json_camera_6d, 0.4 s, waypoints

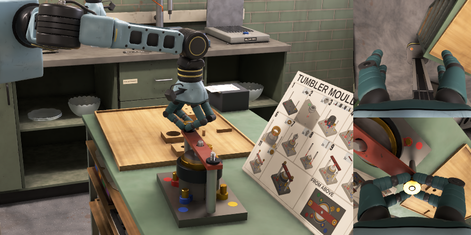R 31 35 1256, -1 95 32, -82 -19 55, 3, tips 19 -10 107, 19 9 107, -19 10 108, -19 -9 107. L -298 -286 1844, -1 95 32, 68 24 -69, 112, tips 19 66 131, 19 -66 131, -19 -66 131, -19 66 131. Base. Camera 576, 1 -95 -32
{"right": {"position": [0.031, 0.035, 1.256], "rotation": [-0.579, 0.260, -0.773, -0.816, -0.194, 0.545], "gripper": 0.003, "thumb": [0.019, -0.010, 0.107], "index": [0.019, 0.009, 0.107], "middle": [-0.019, 0.010, 0.108], "ring": [-0.019, -0.009, 0.107]}, "left": {"position": [-0.298, -0.286, 1.844], "rotation": [0.733, -0.212, 0.646, 0.680, 0.245, -0.691], "gripper": 0.112, "thumb": [0.019, 0.066, 0.131], "index": [0.019, -0.066, 0.131], "middle": [-0.019, -0.066, 0.131], "ring": [-0.019, 0.066, 0.131]}, "base": [0.000, 0.000, 0.000]}

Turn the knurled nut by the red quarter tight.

{"right": {"position": [0.030, 0.034, 1.256], "rotation": [-0.984, 0.046, -0.170, -0.176, -0.320, 0.931], "gripper": 0.000, "thumb": [0.019, -0.004, 0.104], "index": [0.019, 0.001, 0.102], "middle": [-0.019, 0.001, 0.102], "ring": [-0.019, 0.000, 0.102]}, "left": {"position": [-0.298, -0.287, 1.844], "rotation": [0.733, -0.212, 0.646, 0.680, 0.245, -0.691], "gripper": 0.112, "thumb": [0.019, 0.066, 0.131], "index": [0.019, -0.066, 0.131], "middle": [-0.019, -0.066, 0.131], "ring": [-0.019, 0.066, 0.131]}, "base": [0.000, 0.000, 0.000]}
